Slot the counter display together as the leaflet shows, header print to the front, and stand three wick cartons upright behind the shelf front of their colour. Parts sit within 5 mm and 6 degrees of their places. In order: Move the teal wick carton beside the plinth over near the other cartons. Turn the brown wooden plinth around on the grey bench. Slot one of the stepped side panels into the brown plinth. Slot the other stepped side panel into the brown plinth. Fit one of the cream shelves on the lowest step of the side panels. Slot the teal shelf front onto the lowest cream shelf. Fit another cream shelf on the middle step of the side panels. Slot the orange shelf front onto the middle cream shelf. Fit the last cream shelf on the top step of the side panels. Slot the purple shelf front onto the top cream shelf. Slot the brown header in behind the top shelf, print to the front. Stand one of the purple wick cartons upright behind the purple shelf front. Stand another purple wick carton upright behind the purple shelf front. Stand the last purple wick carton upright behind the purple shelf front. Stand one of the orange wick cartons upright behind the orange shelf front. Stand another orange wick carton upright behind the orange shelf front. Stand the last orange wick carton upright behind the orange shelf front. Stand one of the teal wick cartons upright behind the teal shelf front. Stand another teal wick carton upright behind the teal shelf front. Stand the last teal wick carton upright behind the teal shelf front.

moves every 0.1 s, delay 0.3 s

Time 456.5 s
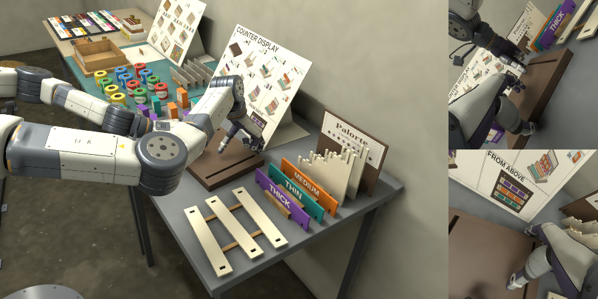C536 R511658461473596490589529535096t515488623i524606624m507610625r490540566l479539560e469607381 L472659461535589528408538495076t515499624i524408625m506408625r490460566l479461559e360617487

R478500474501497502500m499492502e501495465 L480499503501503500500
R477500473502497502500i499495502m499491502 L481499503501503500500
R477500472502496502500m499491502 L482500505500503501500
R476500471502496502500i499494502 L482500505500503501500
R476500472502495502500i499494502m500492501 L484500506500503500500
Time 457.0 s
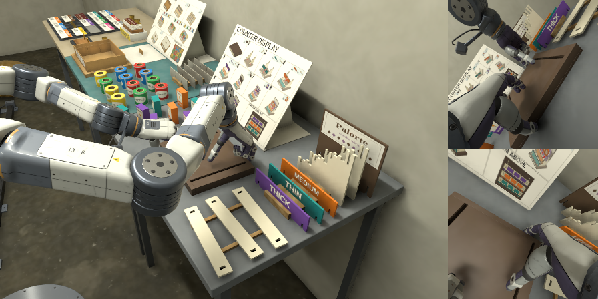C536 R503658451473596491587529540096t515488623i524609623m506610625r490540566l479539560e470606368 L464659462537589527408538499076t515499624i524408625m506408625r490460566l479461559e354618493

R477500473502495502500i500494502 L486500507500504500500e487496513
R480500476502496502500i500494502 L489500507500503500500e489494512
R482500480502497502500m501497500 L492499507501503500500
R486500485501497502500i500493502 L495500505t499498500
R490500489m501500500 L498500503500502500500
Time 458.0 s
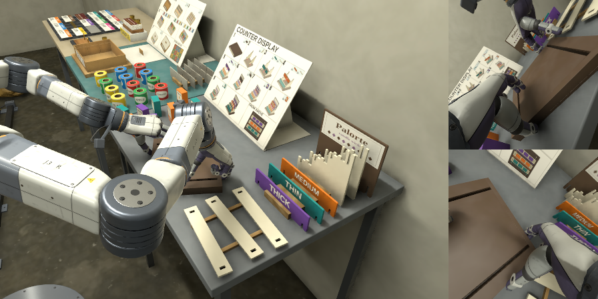C536 R488658432470595493582529550096t515488623i523607624m507603626r490540566l479539560e466599341 L454659467538589524408538507078t515501624i524408625m506408625r490460566l479461559e344616503

Ri501493502 Lt501496500
Lt502495500
hold
Ri502497501
Lt503495501
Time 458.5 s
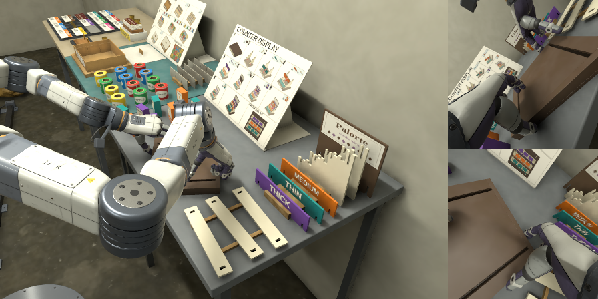C536 R488658432470595493582529549096t515488623i523603625m507606626r490540566l479539560e466599341 L454659467538589524408538507077t513500624i524408625m506408625r490460566l479461559e344616503

R495501499501498500500i502497500 L499499501
R492501497501497501500 L499498502501499499500
R490501494501497501500i502497501 L498499504501500499500
R488500491502497501500i502493502 L498499505
R485500489502496501500i501490503 L499499508500502500500
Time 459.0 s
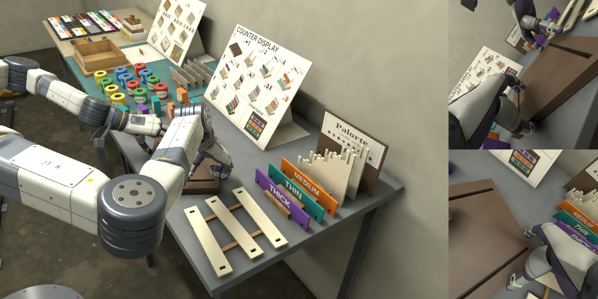C536 R487658432470595493582529550096t515488623i523604625m507606626r490540566l479539560e466599341 L454659467538589524408538507076t515499625i524408625m506408625r490460566l479461559e344616503

R484500487502495502500i501487504 L500499509500503500500
R483500485502495502500i501488503 L503500511500504500500
R483500483503494502500i501487503 L507500513501504500500t499495500
R482500483503494502500i501487503 L512499514501504499500
R483500483503493502500i502489503 L516499513500505499500
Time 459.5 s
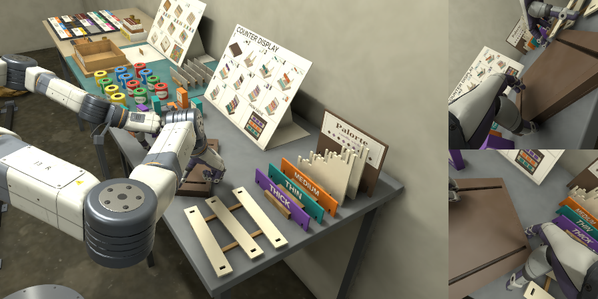C536 R482658426470595494578528555096t515488623i523606624m507606626r490540566l479539560e464595334 L454659470539589524408538510077t517500625i524408625m506408625r490460566l479461559e342615505

R483501484503493503500i502490502 L518499512500505499500t498493500
R483501485504494503500i502492502 L519500511501505500500
R482501487504494502500 L520500509501504500500t499491501
R482501489503494502500i502492502 L520499506500504499500
R482501491503493502500i502494501 L520499505500504499500t501491501
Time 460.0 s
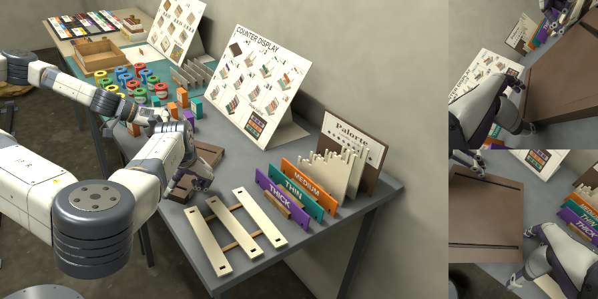C536 R475658418468594496572527564096t515488623i523598626m507606626r490540566l479539560e459587325 L460659477541589521409538518079t515501624i524408625m506408625r490460566l479461559e343611506

R483501493503494502500i502497501 L519499504500504499500
R485500495503495502500i502498500 L517499502500504499500t502490501
R487500497502496502500i503500500 L514499500500503500500t503491501
R490500499502496502500i503500500 L511499499500502500500
R492500499i504502499 L507499499t504491501
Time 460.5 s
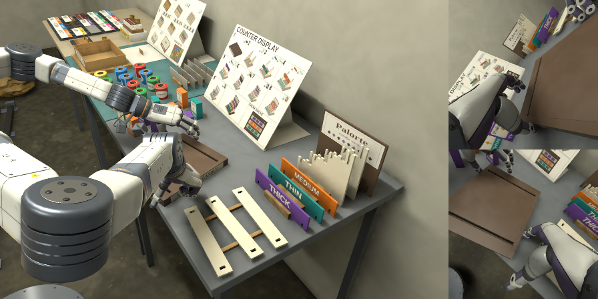C536 R467658413466594498566525571096t515488623i522595627m507606626r490540566l479539560e455580319 L469659480542589519410538524078t513500624i524408625m506408625r490460566l479461559e350606502

R497499498i504503499 L502498501500501499500
R500498497i504503499 L499496503t504492501e497503502
R502493497i503501500 L498492503t504493501
R501487499 L498486499
R503478504500500500500 L495476493500498500500t502498500
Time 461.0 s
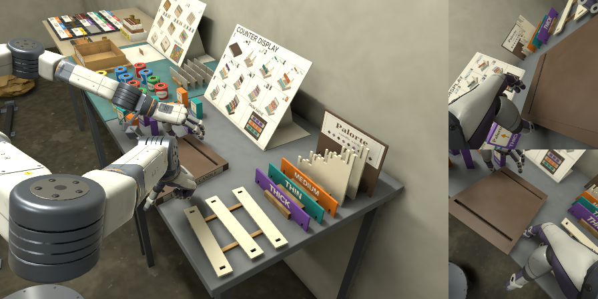C536 R464658411464593498563525573096t515488623i524596626m507606626r490540566l479539560e453578317 L472659481543588519411537527074t514496625i524408625m506408625r490460566l479461559e354602500

R505472511499502499500i499506499 L490471485499496500500t501500500
R513478524496506498500i498508498 L480480473499493500500t499505499
R519489538494509498500i498507498 L471493462499491501500t498506499e490519503
R524498547494511497500 L467500456499489500500t498506499e494523498
R525500548494512496500e528544553 L468500455499488500500e499520494
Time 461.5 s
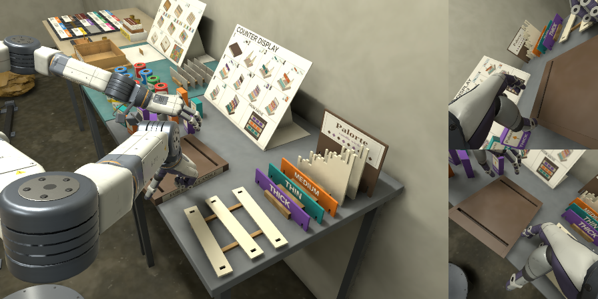C536 R466649413465594498565525572096t515488623i526601626m507606626r490540566l479539560e453576316 L469648478543588519411538523070t517492625i524408625m506408625r490460566l479461559e351600503

R524500547493512496500 L466500453499488500500
R523499547493512496500 L466499454499489500500
R523501547493512496500 L468500457499490500500
R524501547493512496500 L473503463499491501500e508527478
R522501543494510497500 L482507475499494501500e504526481
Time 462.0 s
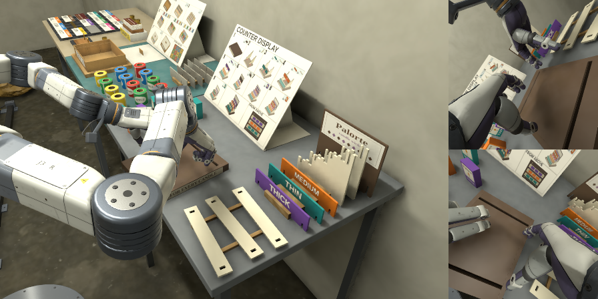C536 R478647436469595494578529555096t515488623i524606624m507606626r490540566l479539560e466596338 L452648456539589526408539505076t515499624i524408625m506408625r490460566l479461559e349611502

R518502536495509497500 L492511488e500517489
R512506523497506497500 L497509497
R506510510
R502508502
R500504499500500500500
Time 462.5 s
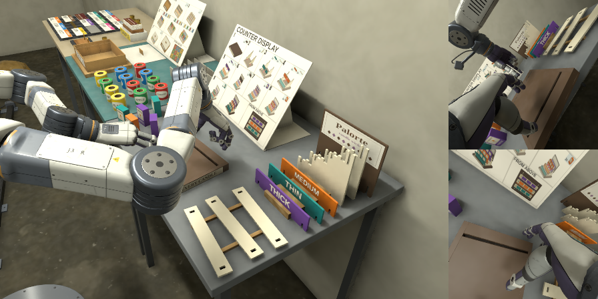C536 R488648456472595490588530536096t515488623i524606624m507606626r490540566l479539560e470606368 L443650443535589528408538494076t515499624i524408625m506408625r490460566l479461559e351622494

hold
hold
R500500500
R500502497 L501503494500499500500e502506494
R499507493500501500500 L501508484e503517484
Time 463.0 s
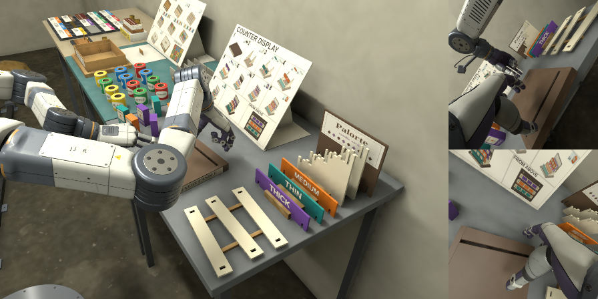C536 R489650458473596489589529535096t515488623i524606624m507606626r490540566l479539560e470607371 L442651443535589528408538495076t515499624i524408625m506408625r490460566l479461559e351622494

R499512492 L500513482e502522481
R499515495 L500515489
R498515499 L501515498
R498513500 L502513502e495510496
R497509499 L502509503e494512495
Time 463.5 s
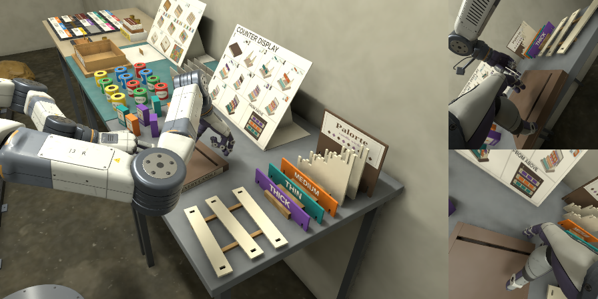C536 R489654455473596490589529534096t515488623i524606624m507606626r490540566l479539560e470608369 L443654438535589528408538494076t515499624i524408625m506408625r490460566l479461559e352628489

R496504497 L504504503e494511495
R496501495 L503501503e496507497
R498500495 L502500504500501500500e497502500
R500500493500499500500 L499500506
R501500491501498500500m499499500 L498500509500501500500
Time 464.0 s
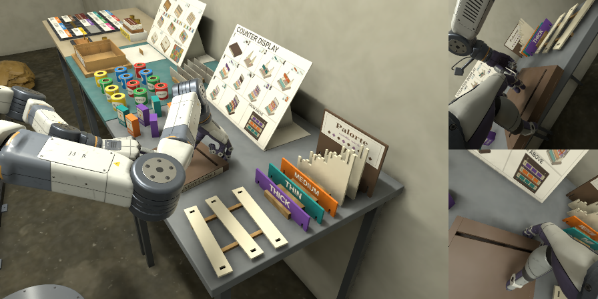C536 R487658455472596490589529534096t515488623i524606624m507606626r490540566l479539560e469610368 L444659438535589529408538494076t515499624i524408625m506408625r490460566l479461559e349633486

R502500488501497501500m499498500 L497500512501502500500
R503500485501497501500m498496500 L498500515501503500500t497497500
R503500482502497501500 L499500520501503500500t495496501
R504500480502496502500m498493501 L500500526501503500500t493495501
R504500479502496502500 L502500529501504500500t492494501
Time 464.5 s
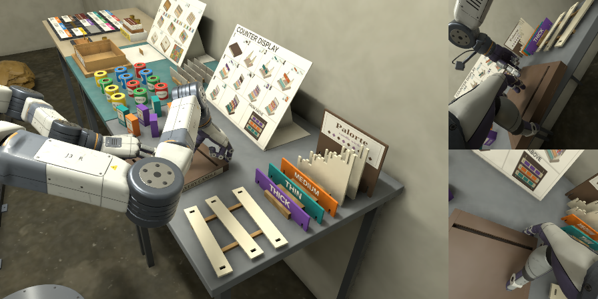C536 R488658451473596490588529538096t515488623i524607624m507611624r490540566l479539560e469609363 L443659442535589528408538496079t519502624i524408625m506408625r490460566l479461559e347634488

R504500479503495502500i499497501m499493502 L504500531501505499500t492491501
R501500478503495502500i499496501m499494501 L506500532501505499500t492490500e487487520
R499500476503494502500i499495502m500494501 L507500531501505499500t493489500e489485519
R496500475503494502500 L508499530501505500500t494489500
R493500475503494502500i500494502 L509499528501505500500t496488501
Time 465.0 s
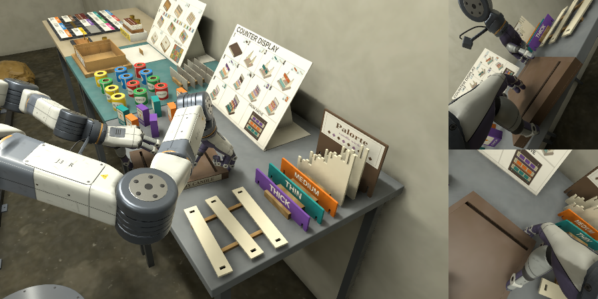C536 R490658441471596492584529546096t515488623i524609623m505607625r490540566l479539560e468605352 L443659454537589526407538502081t517504624i524408625m506408625r490460566l479461559e341631496

R490500475503494502500i500492503m501498501 L510498526501505499500
R488500476503494502500i501492503m501501500 L512499525501505499500t498489501
R487500477503493502500i502491503m501504500 L514499523500506499500t500490501
R486500478504493503500m500504499 L517499522500506500500
R486500480504493503500i503492503 L519499521501505500500t501490501
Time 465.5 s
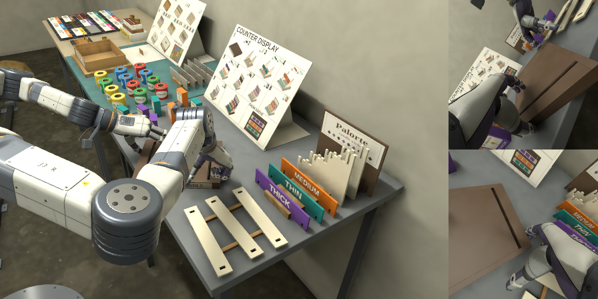C536 R488658428470595494579528555096t515488623i522609623m506602626r490540566l479539560e465599338 L447659467539589524408537510077t511499624i524408625m506408625r490460566l479461559e336624503

R487500481504494502500 L522499518501505499500t502490501
R488500483503494502500i504494502 L525499515500505499500t503491501e516482499
R488501484503494502500 L527499513500505499500
R488501486503494502500 L528499511501504499500t503491500
R489500488503494502500i504497501 L527499508501504499500t503490500
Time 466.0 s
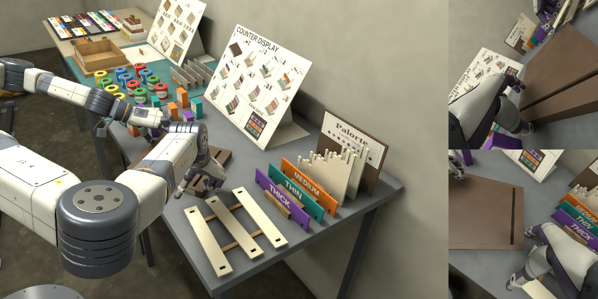C536 R482658418468595497572527563096t515488623i522604625m506606625r490540566l479539560e460589326 L456659478540589521409537518076t512499624i524408625m506408625r490460566l479461559e338618506

R489500491503494502500i504498500 L526499506500504499500
R489500493503495502500i504499500 L523498504500504499500t504490501
R489500495503495502500i504500499 L520498502
R490500496i504501499 L516498501500502499500t505490501
R492500498502497501500i504500500 L511498500t505490501e510497493
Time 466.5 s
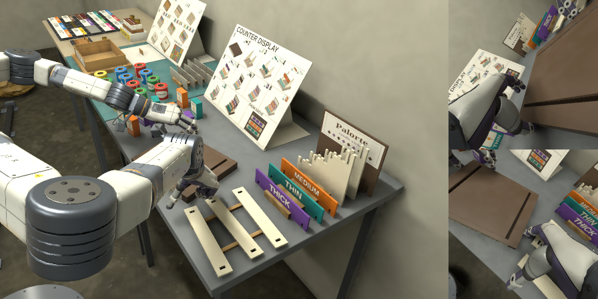C536 R478658412466594497567526570096t515488623i523602626m506606625r490540566l479539560e456581320 L467660483542589520410537524076t513499624i524408625m506408625r490460566l479461559e348609503

R494500500i503498501 L508498499e506502494
R495500501i503496502 L505499497499501500500e502503496
R496500502501498501500 L504499497t504491501
Ri503498500
Ri503500499 L501498496500500499500t505494501
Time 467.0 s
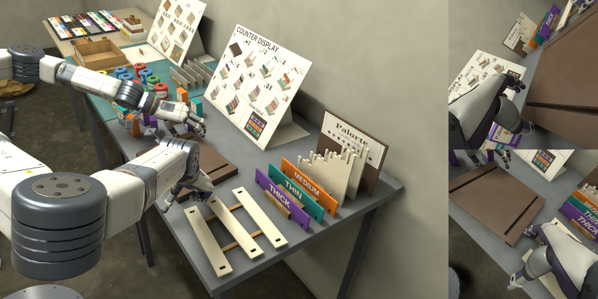C536 R474658409464593499563525573096t515488623i524601625m506606625r490540566l479539560e454577318 L473659485543589519411537527074t514497624i524408625m506408625r490460566l479461559e353606500

Ri503501499 L501499496
Ri502500500 Lt505496500
Ri502500501 Lt505497500
Ri501500501 Lt505498500
Rt500502501i501499501m500497500 L501499497t506499500
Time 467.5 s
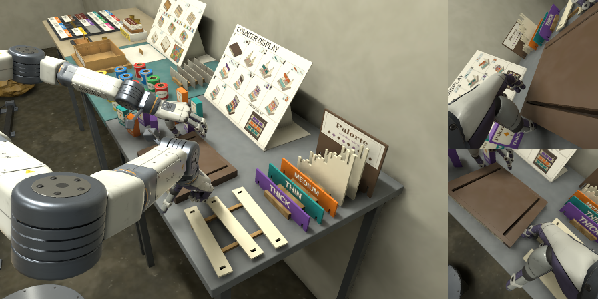C536 R474658409464593499563525574096t515488623i524597626m506606625r490540566l479539560e454577318 L474659485543588519411537527072t514495625i524408625m506408625r490460566l479461559e354607499

R500495500t500511501i500493499m500488500 L499495498
R501489498t500511501i500496498m500487500 L496490500t505500500
R503477498500500499500t500513501i500497498m500488500 L495479501t504500500
R504465499i500495498m500488500 L495467500t501500500
R515460502498501495500t500506498i500490499m500488500 L492458501t499501500
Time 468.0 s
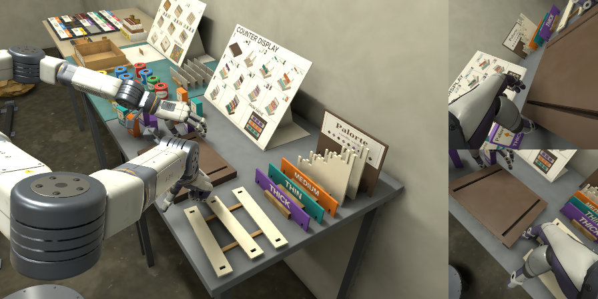C536 R474657409464593499562525574088t515492624i524591627m506599625r490540566l479539560e454577317 L474658484543588518411537527073t517496625i524408625m506408625r490460566l479461559e353606499

R529463505496503489500t500509499i500489500m500488500 L486456503499499501500t496502500
R541469507494504485500t500511500i500487500m500488500 L475463509498497501500e478477521
R547473508494505483500t500512500i500488500m500488500 L464471515498495501500t497502499
R549475508494505483500t500512500i500488500m500488500 L455480519497493502500
R550477509494505483500t500510500i500490500m500489500 L451484521497493502500t499501500
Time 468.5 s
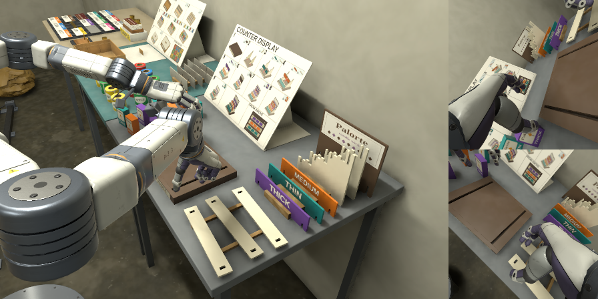C536 R482641410474596496567521572057t515508624i524580625m506580625r490540566l479539560e452575316 L469640485543589518411538526075t517497625i524408625m506408625r490460566l479461559e349598505

R550480509495504484500t500510500i500495500m500495500 L451486522496493502500
R552482509495504486500t500510500i500496500m500496500 L450487522496493502500e453491519
R553484510496503488500t500503499i499497499m500497499 L450488522497493503500
R554486511496503489500t499500500i500499500m500499500e517520535 L450487522497492503500
R555487511496503490500t500504499i500498499m500498499 L450487522496492502500
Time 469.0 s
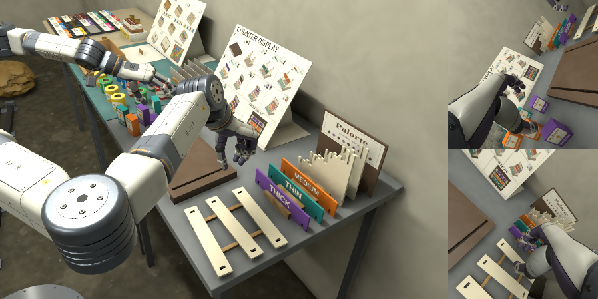C536 R508629414500599488576507564026t515524624i524565625m506565625r490540566l479539560e459585325 L446631495539590518408537513076t515499624i524408625m506408625r490460566l479461559e329593517

R555487511496502490500t501514497i499494499m500494498r500500498l500500498 L450487522496493502500
R554489511496502490500t500504500i500501500m500500501r500501500l501500500 L450487523497493502500e450489504
R554489511497502490500t500505499i500498500m500497500r500500499l500500499 L450487522497493503500e451487501
R555491512497502490500t499495502i501504501m500504501r500500501l500500501 L450487522496492503500e451488498
R555494511496503489500 L451487522496492502500e451490495
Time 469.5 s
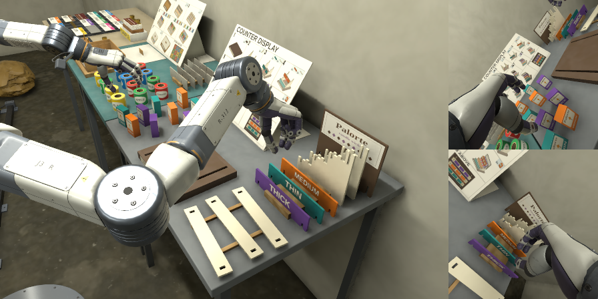C536 R536622418516597481580498560011t516534623i523560624m506560624r490540565l478539559e467595342 L420624506533593518406534499076t515499625i524408625m506408625r490460566l479461559e305589523

R551502511496503489500 L451487522497493502500
R543512510497502490500 L451487522497493502500
R529518506498501493500 L450487522497493502500
R514518502 L450486522497492502500
R504513500 L450486521497492502500
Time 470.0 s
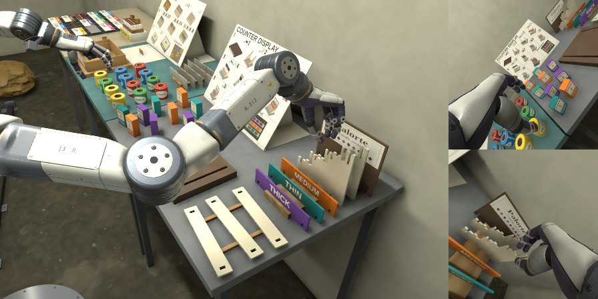C536 R563619424530592475582489556017t515531624i524563625m506564625r490540566l478539559e472597364 L395618517528595517406531485076t515499625i524408625m506408625r490460566l479461559e279584522

L450486521496493502500
L450487522496493503500
L450486523496493502500
L450487523497492502500
L450486523497492502500
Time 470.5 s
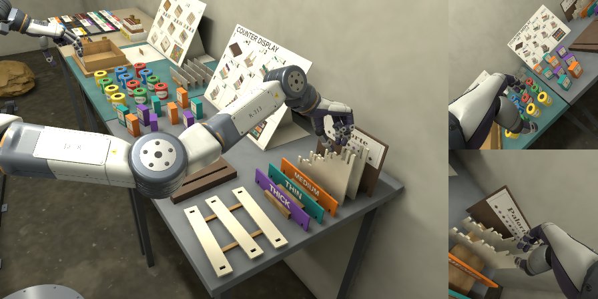C536 R568625424534590474582486556018t515531624i524563625m506564625r490540566l478539559e472599370 L369611528523596514408527471076t515499625i524408625m506408625r490460566l479461559e256582512

L450487522497493503500
L451487522497493502500
L454488521497493502500
L457488520497493502500
L466490515497495502500
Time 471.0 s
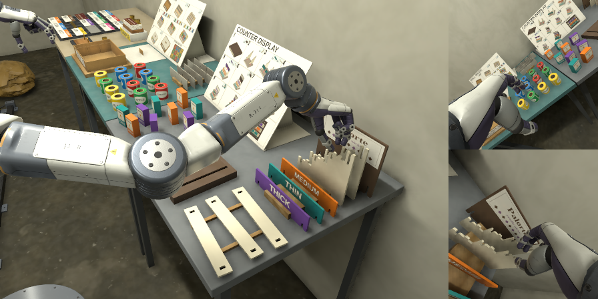C536 R568625425534590474582486556018t515531624i524563625m506564625r490540566l478539559e472599369 L344604539518598512412521458076t515499625i524408625m506408625r490460566l479461559e239582500

L477494510498496501500
L488497505
hold
hold
hold
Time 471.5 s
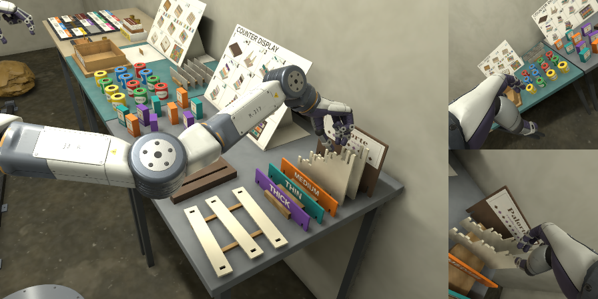C536 R568625425534590474582486556018t515531624i524563625m506564625r490540566l478539559e472599369 L326599546515598509416518449076t515499625i524408625m506408625r490460566l479461559e231583492

hold
R500504501
R500510502
R500518502
R500525501
R500528500
R500526500500500499500
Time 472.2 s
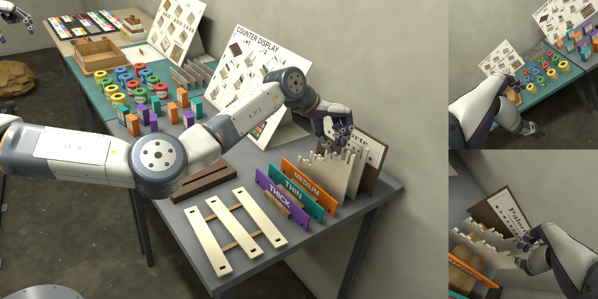C536 R568627425534590474582486556018t515531624i524563625m506564625r490540566l478539559e472599370 L326599546515598509416518449076t515499625i524408625m506408625r490460566l479461559e231583491

R500520500
R500513500t500505500i500496500m500496500
R501506499 L500500501
R501502498t500505500i500495500m500496500
Rt500505500i500495500m500496500
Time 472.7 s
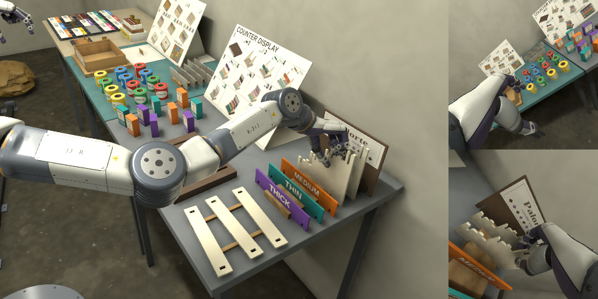C536 R568639425535590473581485556018t515531624i524563625m506564625r490540566l478539559e471604369 L326599546515598509416518449076t515499625i524408625m506408625r490460566l479461559e231583491

Rt500504500i500495500m500496500
Rt500504500i500495500m500496500
Rt500505500i499495500m500496500
Rt500500499i499500500m500495500
Rt501504499i499497499m500499500
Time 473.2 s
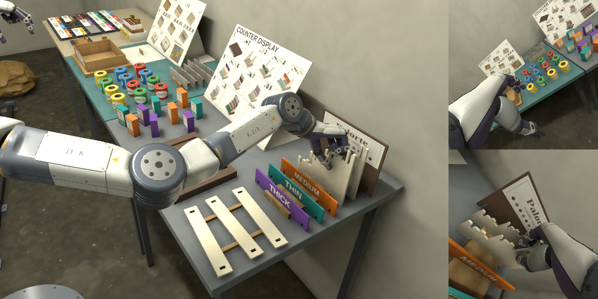C536 R568641425535590473581485556006t515537624i524557625m506558625r490540566l478539559e470605369 L326599547515598509416518449076t515499625i524408625m506408625r490460566l479461559e231583491

Rt501510497i499495498m500498498r500500499l501500499
Rt502516495i499493498m500496497r500500497l501500497
R500497500t502517494i498492497m500494497
R500493500i498491497r500500497
R500487500m499493497r500500497l501500498
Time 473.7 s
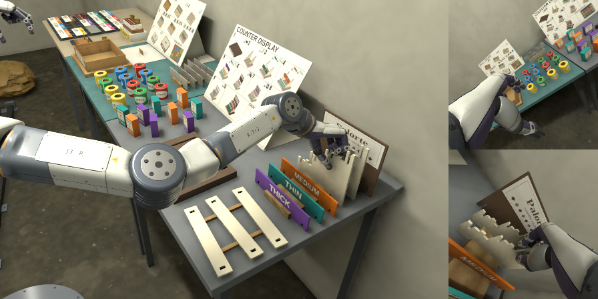C536 R568640425535590473581485556002t515538625i524555626m506555625r490540566l479539559e470605369 L326599547515598509416518449076t515499625i524408625m506408625r490460566l479461559e231583491

R500483500l501500498
R500484500r500500497l500500498
R500488500r500500497l500500498
hold
Rr500501497l500501498
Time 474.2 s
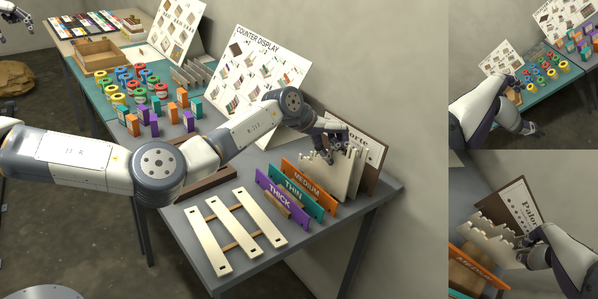C536 R568637425535590473581485556000t515540625i524555626m507555625r490540562l479539556e471603369 L326599547515598509416518449076t515499625i524408625m506408625r490460566l479461559e231583491

hold
hold
Rt501515495r499501499l500501499
hold
hold
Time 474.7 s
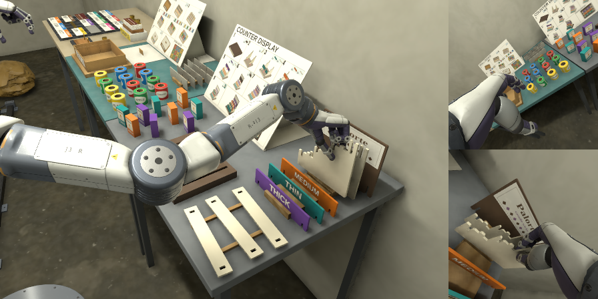C536 R569633425535590473581485556000t515540625i524554626m506555625r491541558l479540552e471602369 L326599547515598509416518449076t515499625i524408625m506408625r490460566l479461559e231583491

Rr500502499l500501499
hold
hold
hold
hold
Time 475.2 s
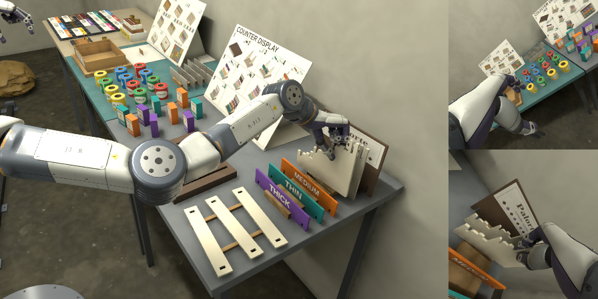C536 R568633425535590473581485556000t514539625i524554626m506555625r490542557l478541551e471602369 L326599547515598509416518449076t515499625i524408625m506408625r490460566l479461559e231583491

hold
R497496503500498500500
R492491507500495501500
R484482513500490501500
R477475519500487501500
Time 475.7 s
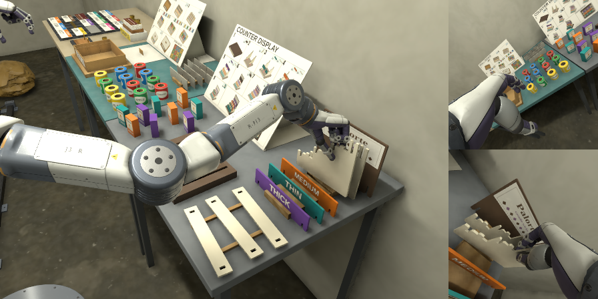C536 R568633425535590473581485556000t514539625i524554626m506555625r490543556l478542551e471602369 L326599547515598509416518449076t515499625i524408625m506408625r490460566l479461559e231583491

R471470524500484501500
R468467526500482501500
R466468527500481501500e501490491
R465471526501481501500
R463477524500481502500
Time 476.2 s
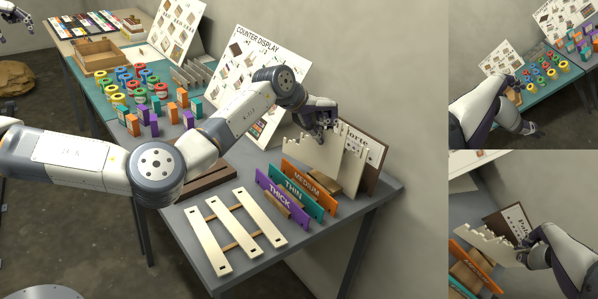C536 R560624432538590480571486569000t514539625i524554626m506555625r490543556l478542551e471601365 L326599547515598509416518449076t515499625i524408625m506408625r490460566l479461559e231583491

R461482523500481502500
R459487522500481502500
R457493521500481502500
R454499520500481502500
R452505518501481502500
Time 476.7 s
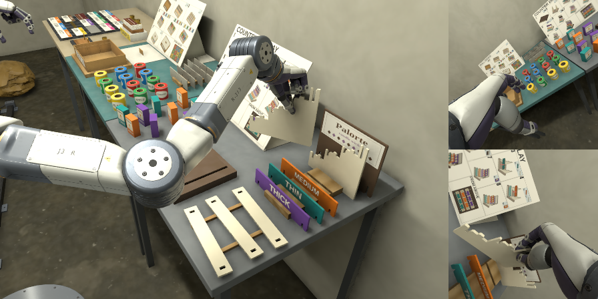C536 R544611444541591492547487587000t514539625i524554626m506555625r490543556l478542551e472597362 L326599547515598509416518449076t515499625i524408625m506408625r490460566l479461559e231583491

R450509517501481501500
R451511516500481501500
R449511517500480502500e499503496
R449511517500481502500
R450513517500481502500
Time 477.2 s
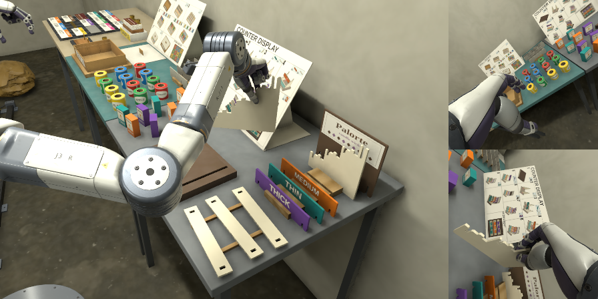C536 R521610455539592505516487598000t514539625i524554626m506555625r490543556l478542551e471599358 L326599547515598509416518449076t515499625i524408625m506408625r490460566l479461559e231583491

R451515517500481502500
R453516518500481502500
R455517518500481501500
R457519519500481501500
R458522519500481502500t503516494i498493497
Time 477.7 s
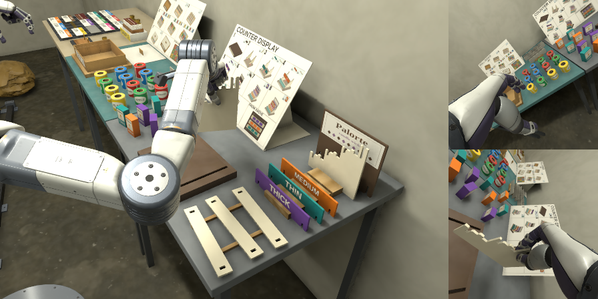C536 R492616465533592519480488597000t514539625i524554626m506555625r490543556l478542551e470602357 L326599547515598509416518449076t515499625i524408625m506408625r490460566l479461559e231583491

R463522517500482502500
R468522514500485501500
R480520509500490501500
R491516504
R499510500
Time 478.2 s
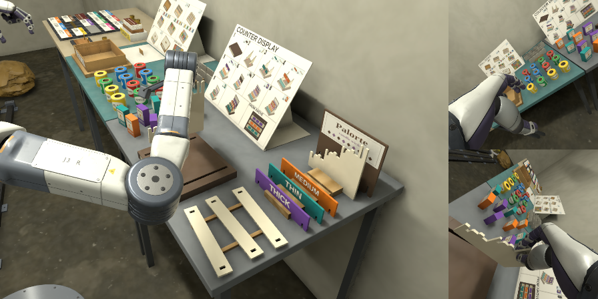C536 R471626474524593528450487586000t515540625i524554626m506555625r490543556l478542551e469609364 L326599547515598509416518449076t515499625i524408625m506408625r490460566l479461559e231583491

hold
hold
hold
R501501500500502499500
R502502499500504497500
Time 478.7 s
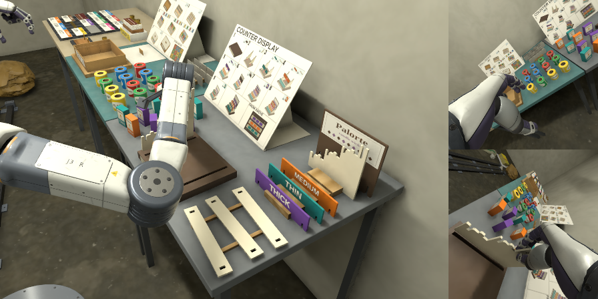C536 R465633476520593530443487581000t515540625i524554626m506555625r490543556l478542551e468612366 L326599547515598509416518449076t515499625i524408625m506408625r490460566l479461559e231583491

R501503498499504498500
R501504499
R501504500e500499499
R501504501e500499499
R501503501e500499500
